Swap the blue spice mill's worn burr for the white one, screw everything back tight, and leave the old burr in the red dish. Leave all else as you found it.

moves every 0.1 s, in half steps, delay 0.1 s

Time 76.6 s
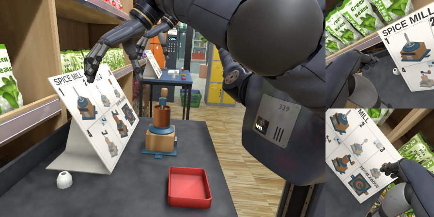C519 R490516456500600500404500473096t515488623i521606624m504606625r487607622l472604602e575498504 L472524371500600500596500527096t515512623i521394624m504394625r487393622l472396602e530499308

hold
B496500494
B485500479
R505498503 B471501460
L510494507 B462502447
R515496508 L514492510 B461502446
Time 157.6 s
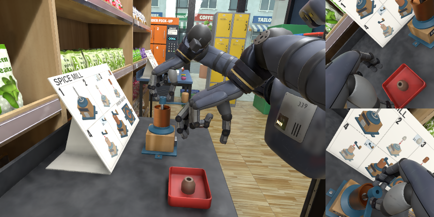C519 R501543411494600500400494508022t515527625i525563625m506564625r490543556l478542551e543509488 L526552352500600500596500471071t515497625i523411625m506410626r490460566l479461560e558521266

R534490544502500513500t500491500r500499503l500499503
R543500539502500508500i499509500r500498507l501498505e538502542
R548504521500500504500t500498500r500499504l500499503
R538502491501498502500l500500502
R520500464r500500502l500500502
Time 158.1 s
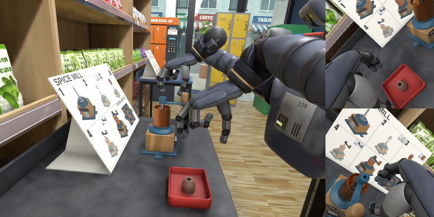C519 R510541418485599501401485508043t515518624i524575625m506575625r490541562l478540556e550509496 L526552353500600500596500471071t515497625i523411625m506410626r490460566l479461560e558521266

R506500439500496500500r500500502
R496502427499496498500r500500502
R474502417499496498500r500500502l500500502e453476425
R451500415500494500500
R426500429500494500500r500499501l501500501
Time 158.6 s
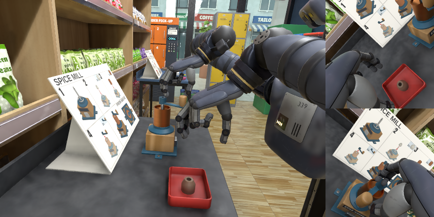C519 R509541400485599501401485504043t515518624i524575625m506576625r490541565l478540558e538503478 L526552353500600500596500471071t515497625i523411625m506410626r490460566l479461560e557521266

R410502455500494500500r500499501
R399500488498494501500t501501501l501499501
R399500520499494503500e496522511
R411500549499496503500e509520533
R426498573498496501500t500502500e518524551
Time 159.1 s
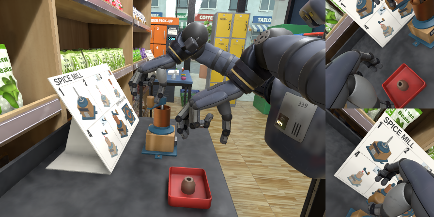C519 R484542394486599500401486498043t515517625i524575625m506576625r490540566l479539560e535508475 L526552352500600500596500471071t515497625i523411625m506410626r490460566l479461560e558521266

R453500591498494501500e530526568
R482500602499494503500e544526579 L501500502
R515500601501494502500e556524584
R544498592500494500500t499501499e566520584
R570498573500494500500
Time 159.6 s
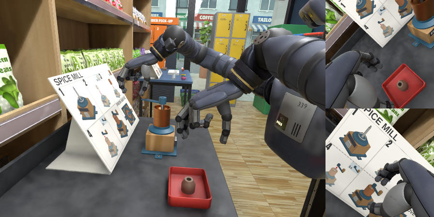C519 R478542419485599499401485493042t516519625i524575625m506576625r490540566l479539560e547514496 L526552353500600500596500471071t515497625i523411625m506410626r490460566l479461560e558521266

R589500551500494500500
R599500521500494500500
R602500491t499498500
R593500458501496497500t499498500
R580500431501494497500t499498500e476466474
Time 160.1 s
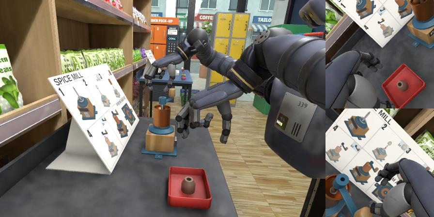C519 R501542427484599498402484489040t515520624i524575625m506576625r490540566l479539560e558517506 L526552353500600500596500471071t515497625i523411625m506410626r490460566l479461560e558521266

R554500410502494499500t500498500e451454448
R527500399502494499500e435452425
R495500396499494498500t501498501e432462413
R466500401499494498500e437474415
R439500418500494500500e447490426
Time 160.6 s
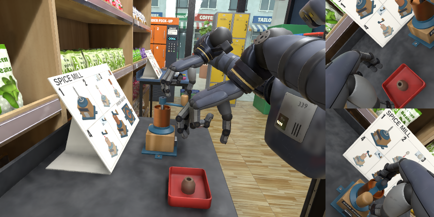C519 R512542404485599498403485484043t514518624i524575625m506576625r490540566l479539560e546507490 L526552352500600500596500471071t515497625i523411625m506410626r490460566l479461560e557521266

R418500439500494500500t501501500e460504444
R403502469498494501500e474514468
R399500497498494501500t502502500
R405500532498494501500
R415500558498494501500t501502500
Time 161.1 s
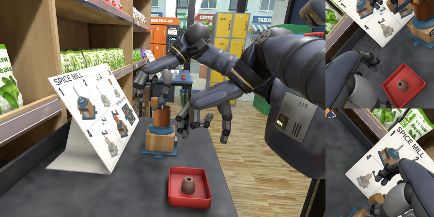C519 R488542391486599497404486477044t515517625i524575625m506576625r490540566l479539560e536509478 L526552352500600500596500471071t515497625i523411625m506410626r490460566l479461560e557521266

R438500583499496503500
R462500598499496503500e538522566
R497500601t499502499
R526498596500498500500
R543498577500498500500
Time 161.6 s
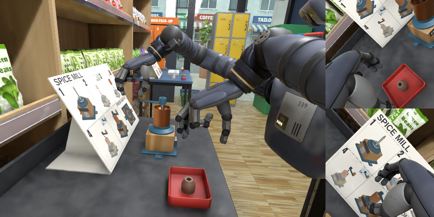C519 R477542415486599496405485474042t516519624i524575625m506576625r490540566l479539560e546516495 L526552352500600500596500471071t515497625i523411625m506410626r490460566l479461560e558521266

R546500554
R530500526t499499500
R510500506
Rt499498501
hold
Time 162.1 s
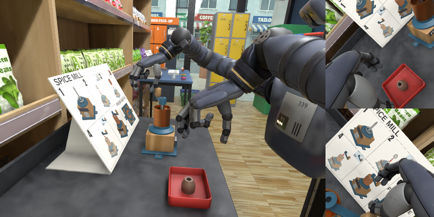C519 R485542425485599496405485473041t515520624i524575625m506576625r490540566l479539560e553518502 L526552353500600500596500471071t515497625i523411625m506410626r490460566l479461560e558521266

R505500502t500499500
R528500511
R555500518
R579500511t500499500e542500528
R590498494
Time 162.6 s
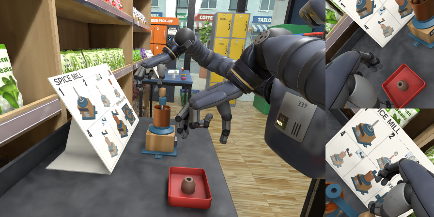C519 R491542426486599496405485473042t515519624i524575625m506576625r490540566l479539560e556519505 L526552352500600500596500471071t515497625i523411625m506410626r490460566l479461560e557521266

R588498467
R576500441
R556500422
R535500410
R507500404e433454424
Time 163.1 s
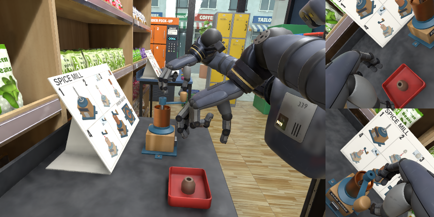C519 R512542416485599496405485473042t515519624i524575625m506576625r490540566l479539560e556514503 L526552353500600500596500471071t515497625i523411625m506410626r490460566l479461560e557521266

R481500405e435458416
R456500417
R434500432t501499501
R417502456
R407502478
